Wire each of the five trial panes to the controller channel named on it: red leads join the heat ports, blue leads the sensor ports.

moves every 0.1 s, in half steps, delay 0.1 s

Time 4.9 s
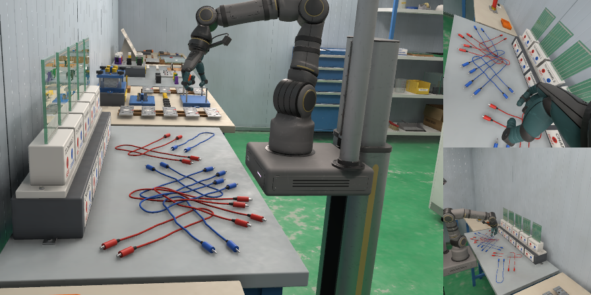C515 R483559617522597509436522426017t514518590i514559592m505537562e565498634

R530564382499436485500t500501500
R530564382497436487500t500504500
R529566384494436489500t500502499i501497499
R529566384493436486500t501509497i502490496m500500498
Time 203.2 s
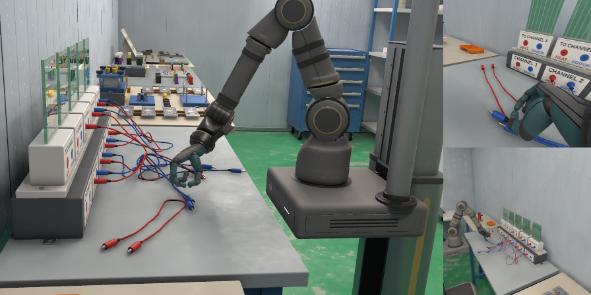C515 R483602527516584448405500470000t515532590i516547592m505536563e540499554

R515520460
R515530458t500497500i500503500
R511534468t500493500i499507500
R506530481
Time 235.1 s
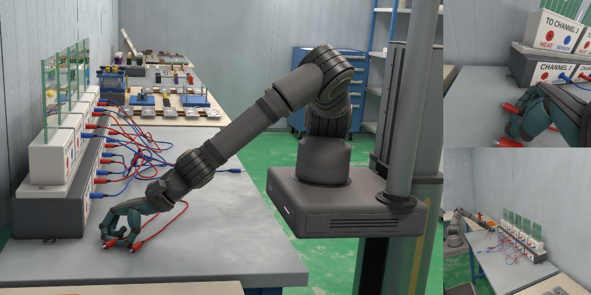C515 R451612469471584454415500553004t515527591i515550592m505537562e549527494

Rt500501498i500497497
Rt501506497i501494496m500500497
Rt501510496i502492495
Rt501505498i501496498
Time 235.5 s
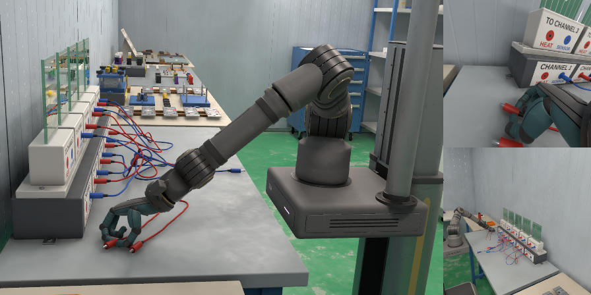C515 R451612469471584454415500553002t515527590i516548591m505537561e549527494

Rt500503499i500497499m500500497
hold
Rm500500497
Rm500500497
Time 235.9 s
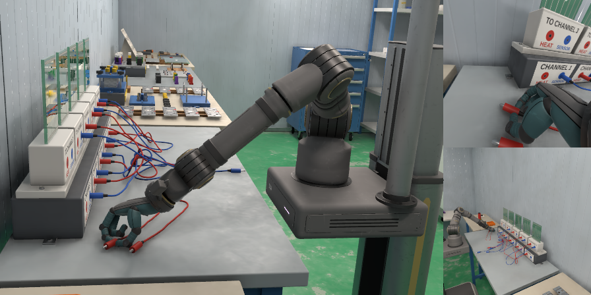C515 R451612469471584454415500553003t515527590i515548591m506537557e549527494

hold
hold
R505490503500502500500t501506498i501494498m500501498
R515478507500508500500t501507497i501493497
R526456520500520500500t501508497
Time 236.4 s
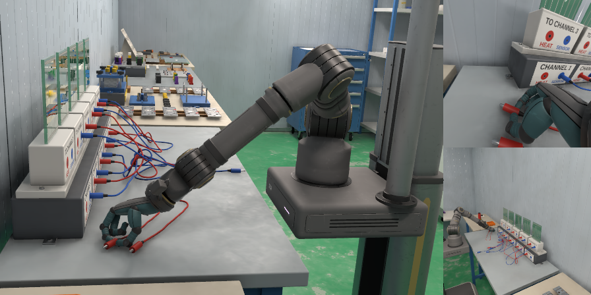C515 R451611469471584454415500553002t515527590i515548591m506537554e549527494

R533442536500534500500i501492497
R528440557500554500500
R514452575500572498500t501509496i502491495
R492470584502584498500t501511495i502489493e500514492
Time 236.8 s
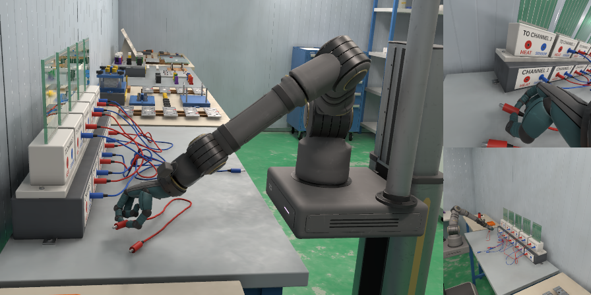C515 R456603475462584461428500570002t515527590i515548592m506538553e556523495

R471488586502586498500t502513494i503488492e466532486
R450502577502582498500t502514493i502487491e438548484
R439514563500572498500t503516491i501486490
R440518542500554498500t502512494i502489494m500500499
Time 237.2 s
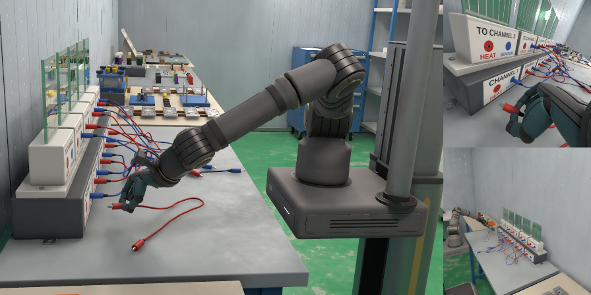C515 R449601490449585485472500596002t514528590i516547591m506538553e550529493

R447518525500538498500
R463512512500522500500t502514493i502487492
R476508505t502513493i501488492
Rt502509496i500492495
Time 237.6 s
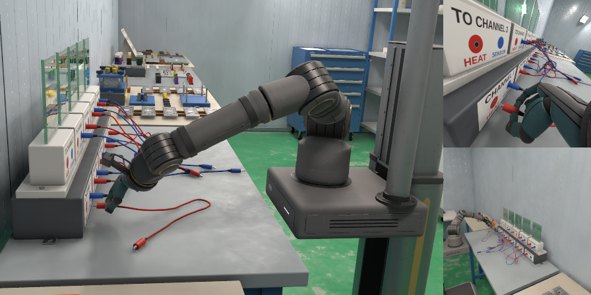C515 R442603493448585494489500599002t515528590i517547592m506538552e542535492

R495500503t502507497i501493496
hold
hold
hold
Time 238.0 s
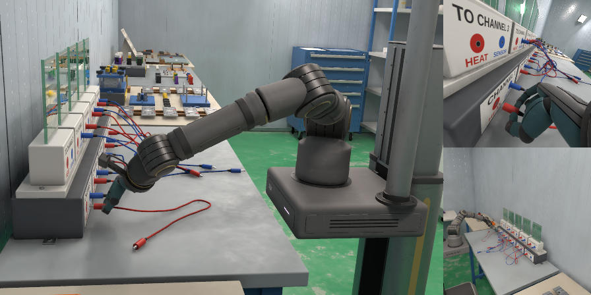C515 R442604493447585495489500599002t515528590i517547592m506538552e540536492

R494498499501502494500
R490496498500502490500
R486498497500502490500
R485498501
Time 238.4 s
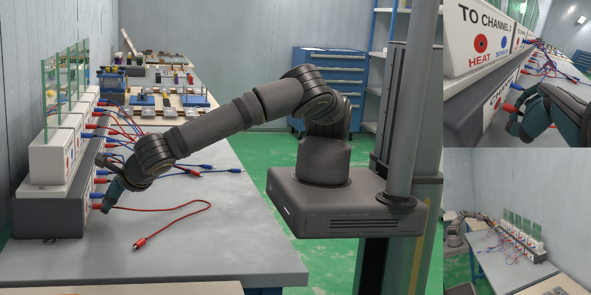C515 R441604493450586495490500600002t515528590i517547592m506538552e539537493

hold
R492498500t501508496i500492495
Rt502510495i501490494
Rt502512495i502489494
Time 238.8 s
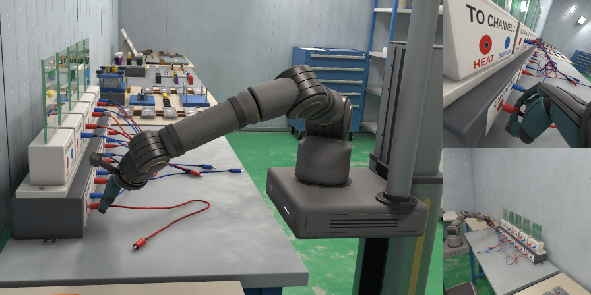C515 R440603493451587495490500600002t515527590i515547591m506538552e537537494

Rt502513494i502488493
Rt503515493i503486492
Rt503516491i503485490
hold
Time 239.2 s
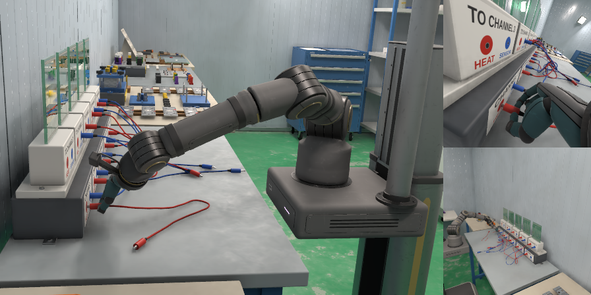C515 R440603492451587495490500600002t515528590i516547592m506538552e536537494

R496500501496500499500t503517491i503484489
R490500500480500500500t503518490i503483488
R484502501458500497500
R484502501442500495500
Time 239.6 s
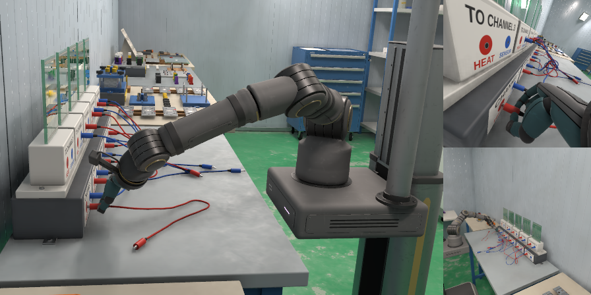C515 R439604492452587491491505599001t514528590i516547591m506538552e536537494

R485500501440500493500
R486498499476500499500
R486498497518500504500
R489498495554500508500
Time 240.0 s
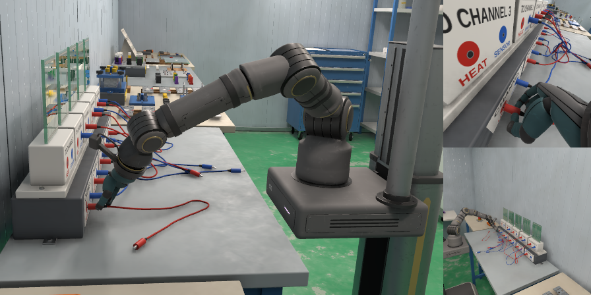C515 R438604492453584472491527596001t513529590i516547591m506538552e534529499

R491498496559500509500
R492498498527500506500
R490500500484500499500
R489500502448500493500
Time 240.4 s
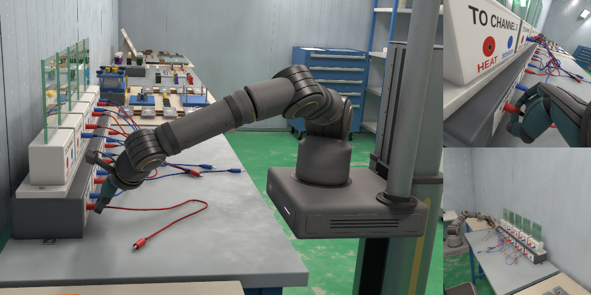C515 R438604492451586491491505599001t514529590i516547591m506538552e535538495

R489500502439500491500
R488498499472498496500
R488498499516498503500t506518490
R486498497551498509500
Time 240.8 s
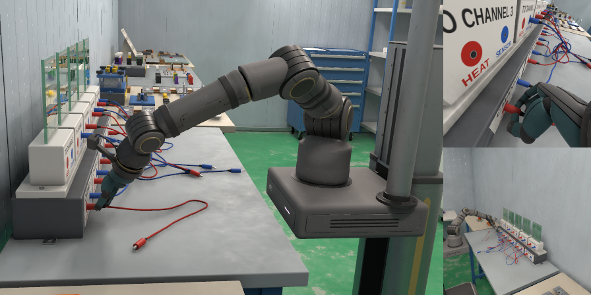C515 R438604492454584471492529595001t513529590i516547591m506538552e533529500

R486498497563500512500
R486498497549500509500
Rt504518490i504482488
R492498500
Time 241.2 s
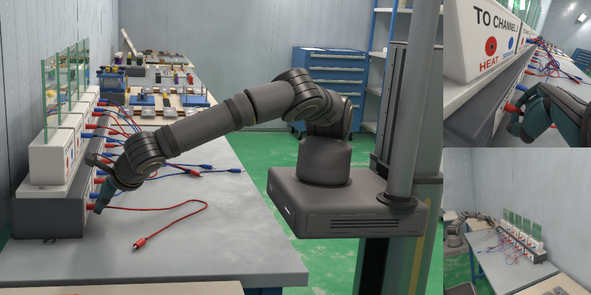C515 R437604492450586496491499600001t514529589i516548591m506538552e534539494

R496498501504498501500
R497498503
hold
hold
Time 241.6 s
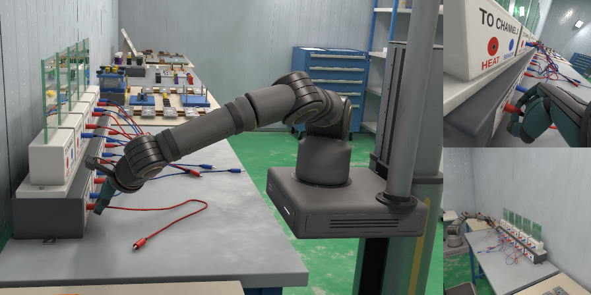C515 R437604492449586498491496599001t514529590i515547592m506538552e535540494

hold
R496498501t502514492i503486491
R498498502t501505498i501495498
Rt500499500i500501500
R498498502t500499500
R500492502500498500500t500498500i500501499
R506482501500492500500t501498500i500501499
R517464498500482500500t500494500i499507499m500500502
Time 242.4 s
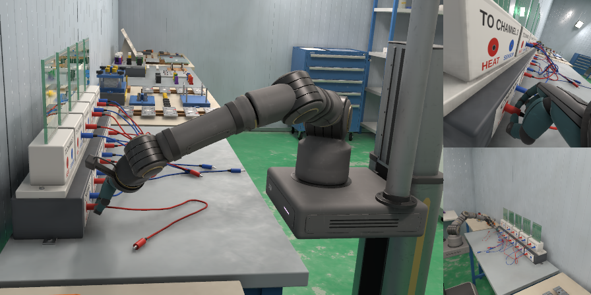C515 R437603492449586498490496599005t513526590i515550592m506538552e535540494

R532448495498472502500i499508500m500499505
R550436488498456502500t500498500i499506500
R563434483498442502500t501500501m500500505
R573444475498430502500m500500505
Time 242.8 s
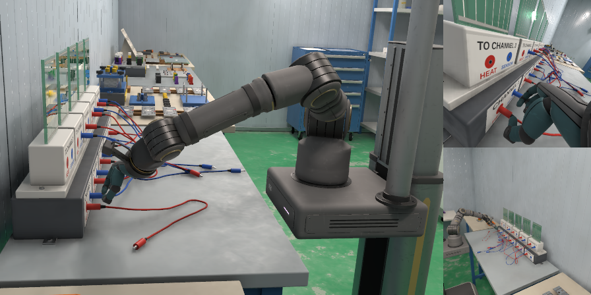C515 R443595490450586489473497596012t513522590i514557591m506537557e543531494

R578464470496424501500m500500505
R579492466496420501500
R576518463496420499500
R568542462496422499500
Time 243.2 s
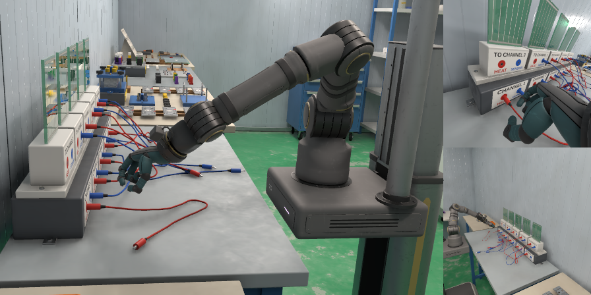C515 R457590483460585465431498572012t514522591i514557591m506537562e561513502

R557556463496428499500
R541560470496440499500
R526554475496454499500i500499500
R512540484497470497500
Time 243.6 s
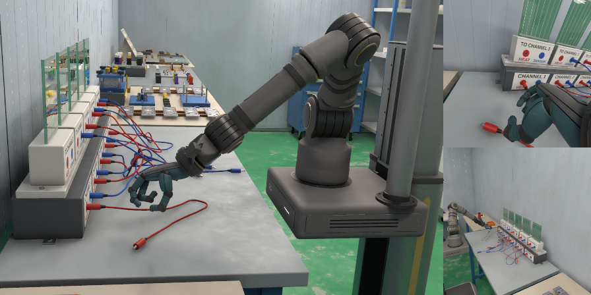C515 R465598478475584452411499546012t514522591i514557591m506537562e562512503

R504526491498484498500
hold
R498504500500498500500
hold
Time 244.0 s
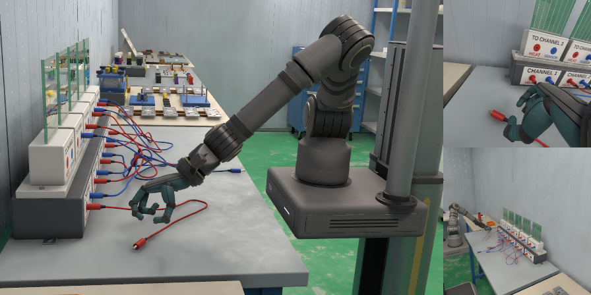C515 R466602476480584450407500537012t514522591i514557591m506537562e559513502

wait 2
R496508489
R491518477
R488536469
R486548468
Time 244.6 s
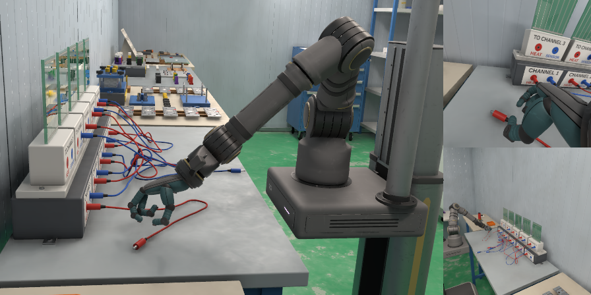C515 R466603474480584449407500537012t514522591i514556591m506537562e559514501

R491548477
R494536489
R498522498
hold
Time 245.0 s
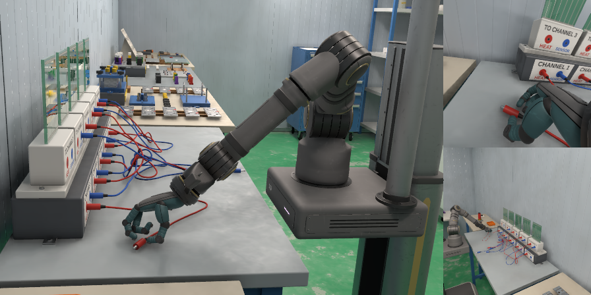C515 R464611470480584450407500537012t514522591i514556591m506537562e557522496

hold
Rt500503500i500498500
Rt500505500i501495500
hold
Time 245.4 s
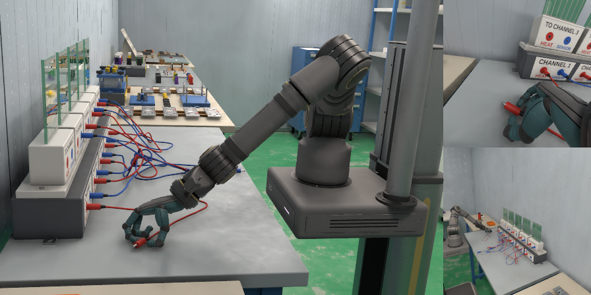C515 R464612470480584449407500537011t515522591i514556591m506537562e557522495

Ri501495500
Ri500495500
Rt499502500i500495500
Rt500499500i499500500
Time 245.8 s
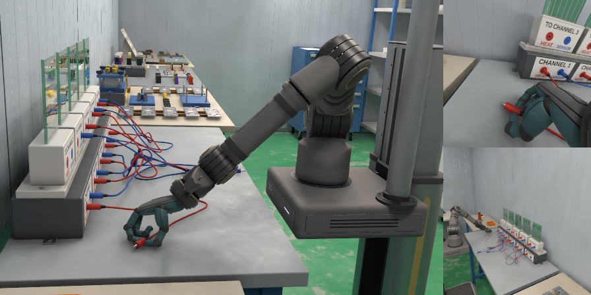C515 R464612470480584449407500537004t515526591i515550592m506537562e557522495

Rt500502498i501498498m500500499
Rt500506496i501494496m500500497
Rt501509495i502491495
Rt500504498i501495498m500500497
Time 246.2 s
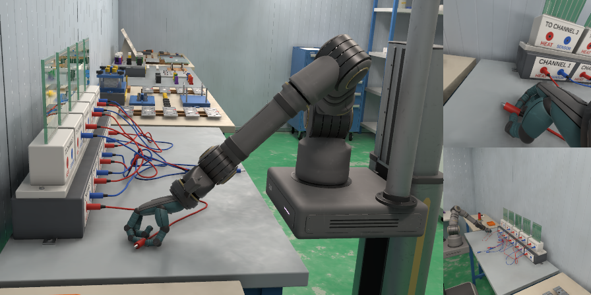C515 R464612470480584450407500537002t515527589i515548590m506537560e557522495

Rt500504499m500500497
Rt500503500i500497500
Ri500496499m500500497
hold
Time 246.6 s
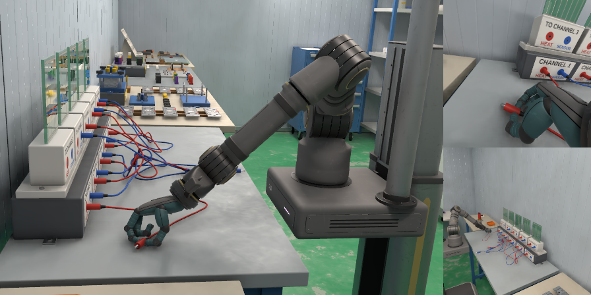C515 R464612470480584449407500537002t515527590i516548591m506537557e557522495

Rm500500498
Rm500500498
R500494502500502500500t501506497i501494497
R503482505500506500500t501507497m500501498
R502460517500514500500t501508497i501492496
